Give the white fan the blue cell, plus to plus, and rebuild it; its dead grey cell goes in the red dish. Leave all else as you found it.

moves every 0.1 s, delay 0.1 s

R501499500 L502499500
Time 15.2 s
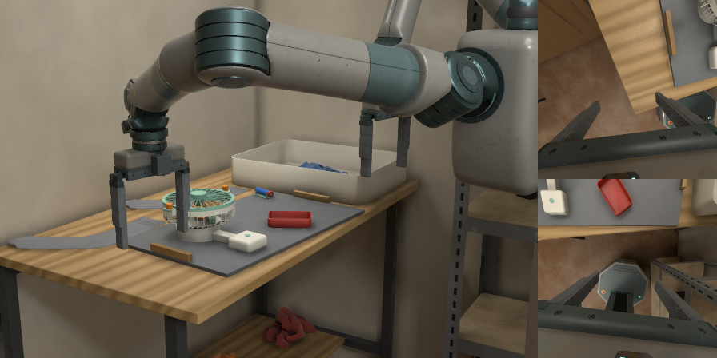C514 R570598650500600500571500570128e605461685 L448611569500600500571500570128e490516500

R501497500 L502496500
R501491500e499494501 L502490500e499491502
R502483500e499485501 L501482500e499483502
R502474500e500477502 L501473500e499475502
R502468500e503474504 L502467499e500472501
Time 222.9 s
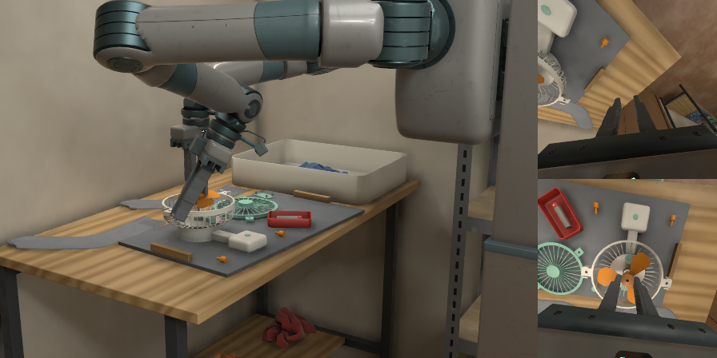C514 R461615658499600500440500420031e535533696 L455609598451586489522499402030e446515542

R502499499500500500500
R502497499
R502494499
R502490500
R502491500
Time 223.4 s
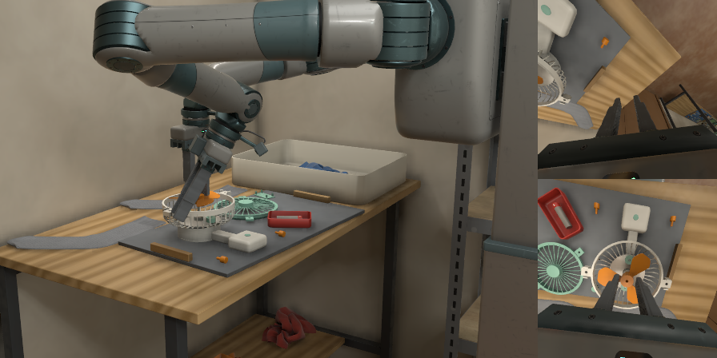C514 R461615657500600500440500420038e535532696 L455609598451586489522500402030e446515542

hold
hold
hold
R501499500500500500472
hold
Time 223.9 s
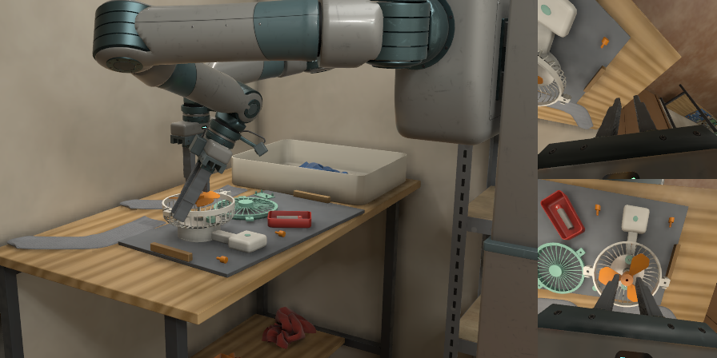C514 R461613657500600500440500420038e535531697 L455609598451586489522499402030e446515542

hold
hold
R501502500
R501507500
R502512500
R502516501
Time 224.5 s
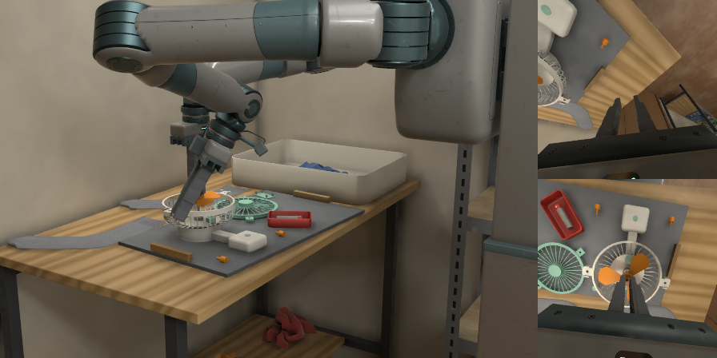C514 R461614657500600500440500420010e535532696 L455609598451586489522500402030e446514542

R502521501
R501524501e499512494
R501525501e499512494
R502524501
R502521501
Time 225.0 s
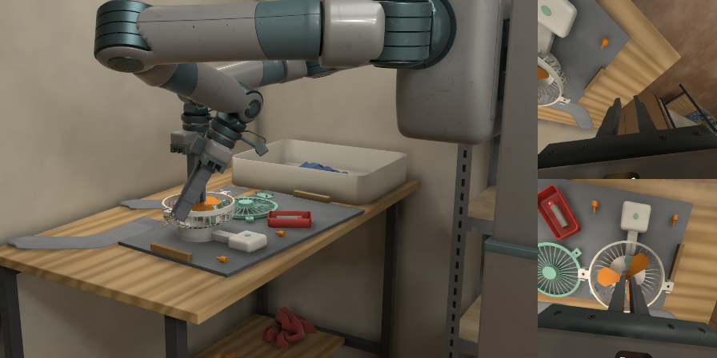C514 R461619657500600500440500420010e535535695 L456609598451586489522500402030e446515542

hold
hold
hold
R502507501
R502497501
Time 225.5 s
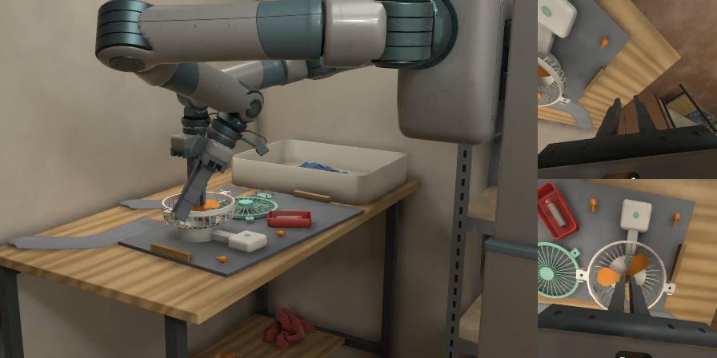C514 R461621657500600500440500420010e535535695 L456609598451586489522500402030e446515542

R502484502
R502472506500500500509
R501470522
R501479542500500500510
R500490559e514492519
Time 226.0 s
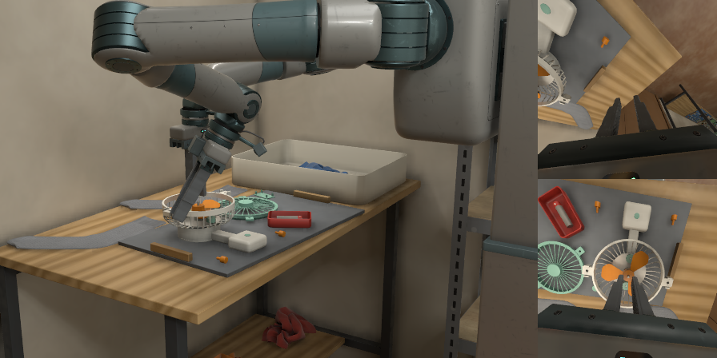C514 R460614660500600500440500420019e536532697 L455609598451586488522499402030e446515542

R498498565500500500507e514496517
R498509563e512503512
R499521555e507512505
R500535537e504520497
R500543519e499527489
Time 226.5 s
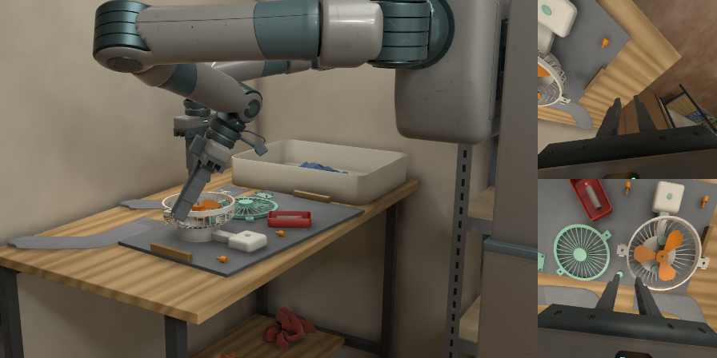C514 R460615685500600500440500420036e541531704 L455609598451586488522499402030e446514542

R501541506500500501500e497525488
R501532501
R502518500
hold
L502499500
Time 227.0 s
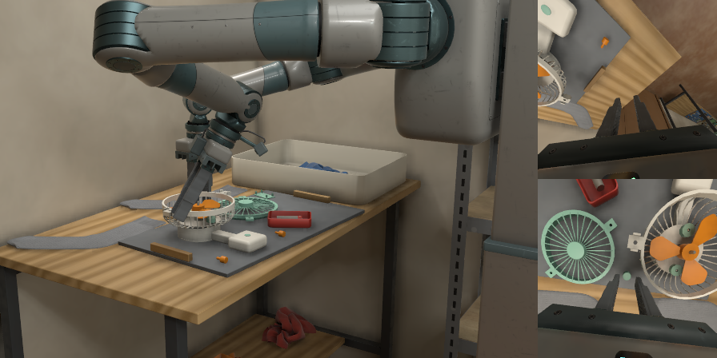C514 R459630690500600500440500420036e541539702 L455609598451586489522499402030e446515542

hold
R501499500
hold
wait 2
R501505500
R501511501
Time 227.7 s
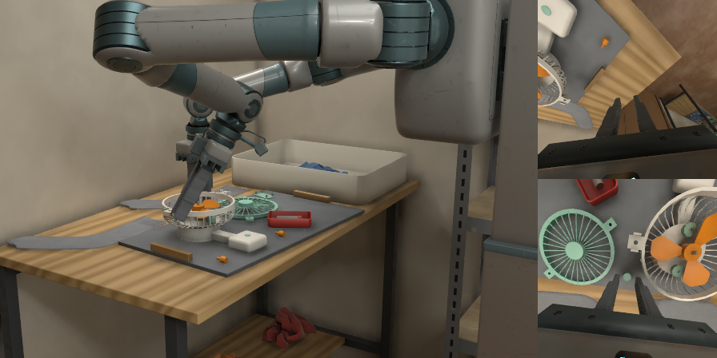C514 R459631690500600500440500420036e541540701 L456609598451586489522499402030e446515542

R501516501
R501515500
R501514500
R501512499
R501508500
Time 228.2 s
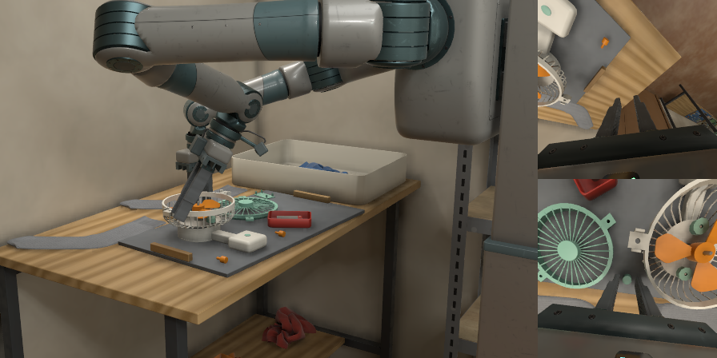C514 R459637690500600500440500420036e541543699 L456609598451586489522499402030e446515542

hold
hold
R502499500
R502499500500500500464
hold
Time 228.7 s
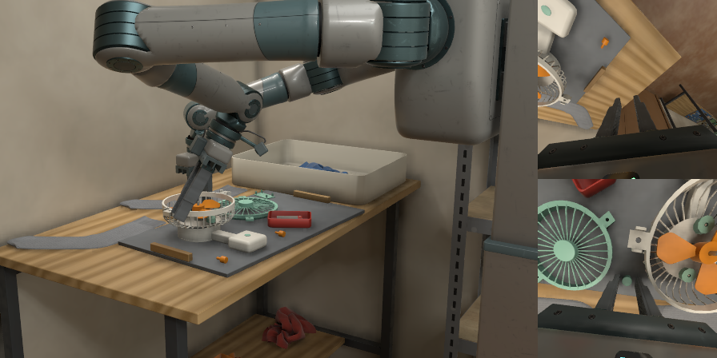C514 R459639690500600500440500420022e541545698 L456609598451586489522499402030e446515542

hold
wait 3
R501489500
R501478500
R501461500
R502449499e501471513
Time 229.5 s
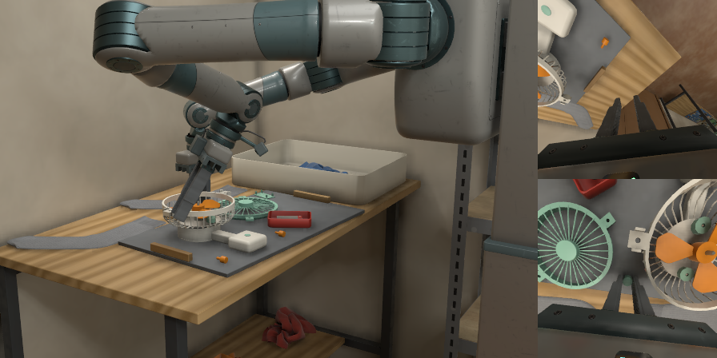C514 R459635690500600500440500420021e541542700 L456609598451586489522499402030e446515542

R502440496
R503437492
R504451473
R505469454
R505486439e486494485
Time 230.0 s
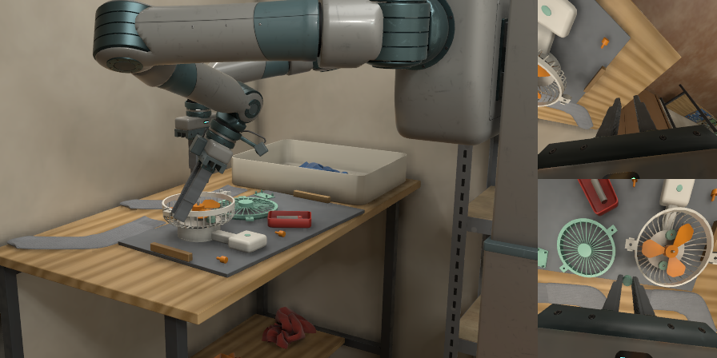C514 R459614687499600500440500420021e542530705 L456609598451586488522499402030e446515542

R505495434
R505500439
R505504450
R504509467
R503513483
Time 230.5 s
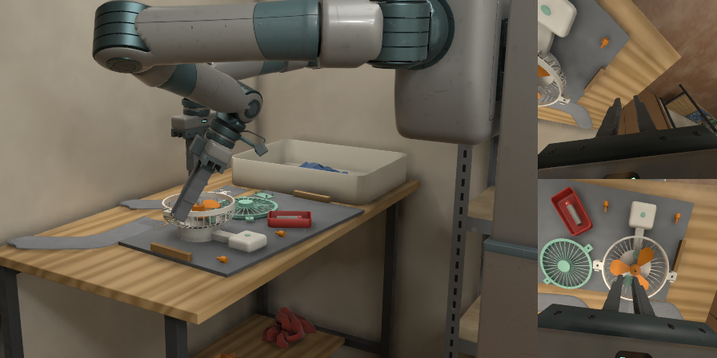C514 R461611660500600500440500420021e536530698 L456609598451586489522500402030e446515542

R502511494
R501506499
hold
hold
R502499500
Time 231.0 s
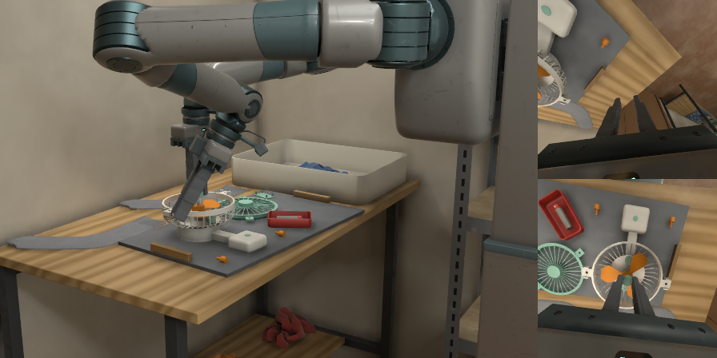C514 R461615657500600500440500420021e535532697 L456609598451586489522499402030e446515542

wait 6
R501502501
R500506501
R500508501
R500508501
R501507500
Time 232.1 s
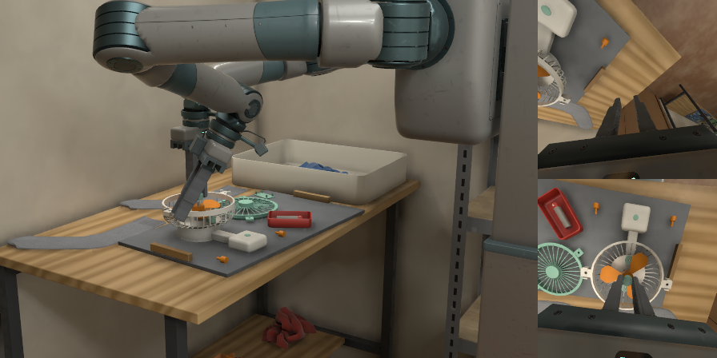C514 R461617658500600500440500420021e535534696 L456609598451586489522499402030e446515542

R501507500
hold
hold
hold
R502499500
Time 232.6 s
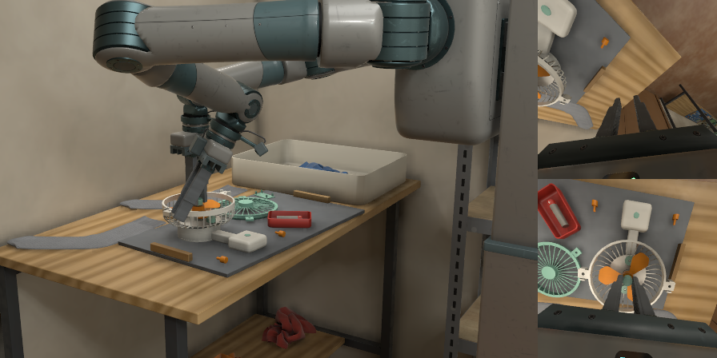C514 R461619658500600500440500420021e535535696 L456609598451586489522499402030e446515542

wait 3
R501502500
R501505500
R501508500
R502511500
R502514500
R502516500
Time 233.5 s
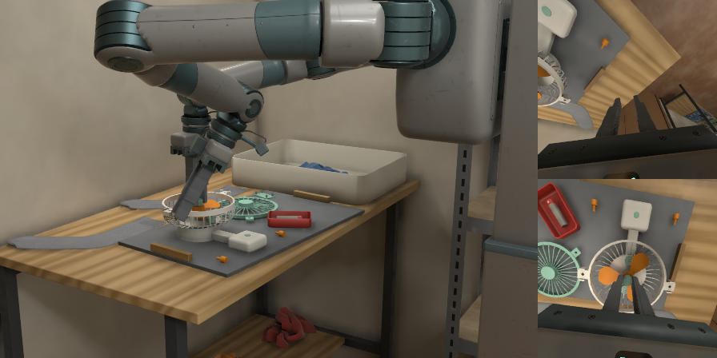C514 R461620658500600500440500420021e535536695 L456609598451586489522500402030e446515542

R502516500
hold
hold
hold
hold
R502509500
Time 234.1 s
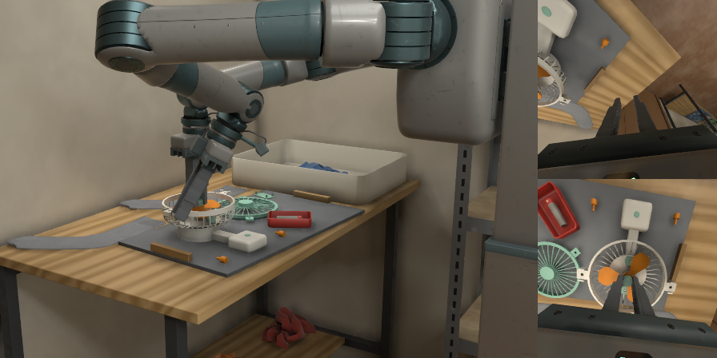C514 R461621658500600500440500420021e535536695 L456609598451586489522500402030e446515542

R502506500
R502503500e500499500
R502500500500500500515
hold
hold
hold
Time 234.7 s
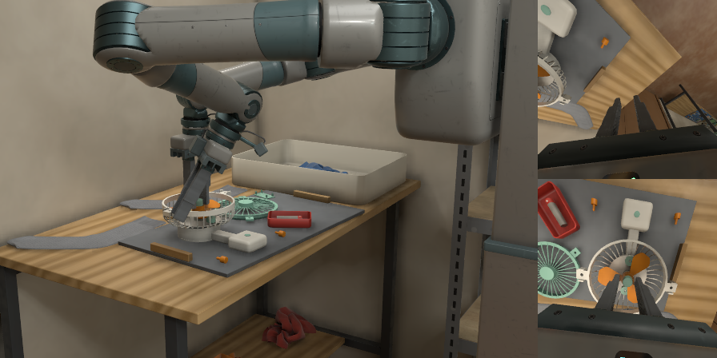C514 R460621658500600500440500420036e535535695 L455609598451586488522499402030e446515542

R502496500
R502489500
R501481501
R502471503500501500500
R506468508500503500505
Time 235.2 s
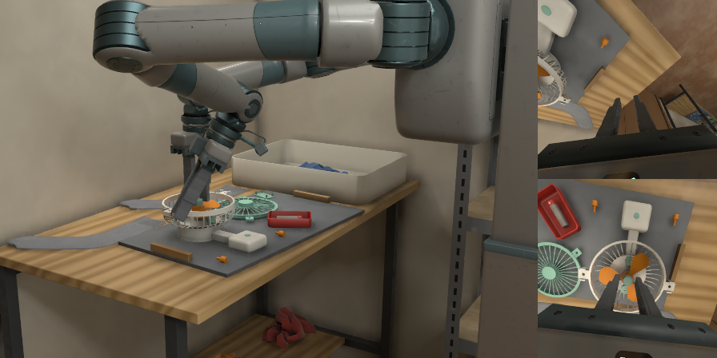C514 R461617658500600500440500420036e535532697 L455609598451586489522499402030e446515542

R515475524500510500500
R523485541500518500504
R529494553500524500500e532496538
R531498558500526500505e535497538
R532500558500526500500e536497536
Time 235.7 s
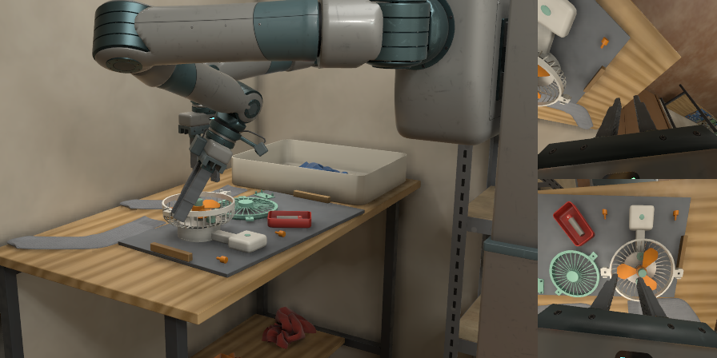C514 R468609672500600500424500435050e546528710 L456609598451586489522499402030e446515542

R532499557500526500504
R532499557500526500500
R531500557500526500504
R530508555500525500500
R527517550500523500500
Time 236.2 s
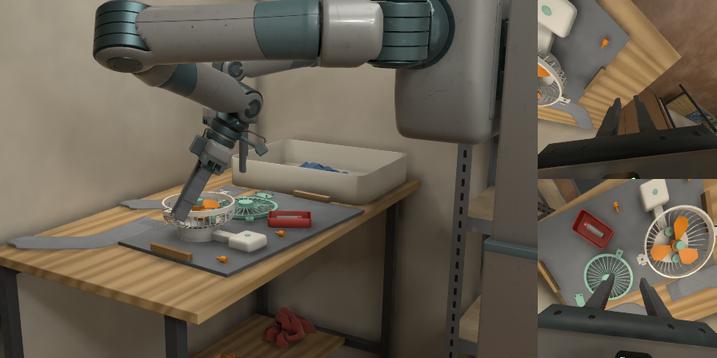C514 R480609694499600500407499464058e560528722 L456609598451586489522499402030e446515542

R520530535500516500500
R512538520500509500500e508519501
R505537507
R502528502
R501516499
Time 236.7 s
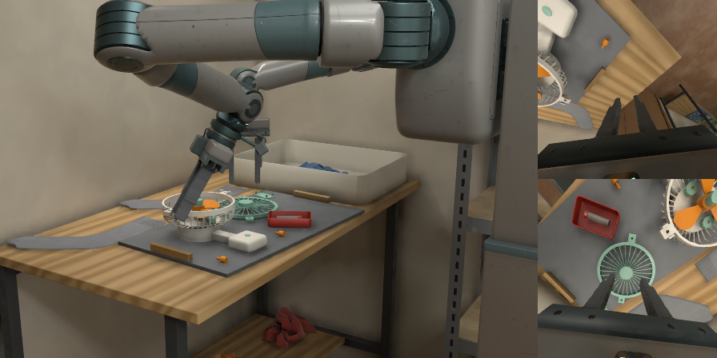C514 R487621708500600500401500486058e569534726 L456609598451586488522499402030e446515542

hold
R501501499500500500500
hold
hold
hold
hold
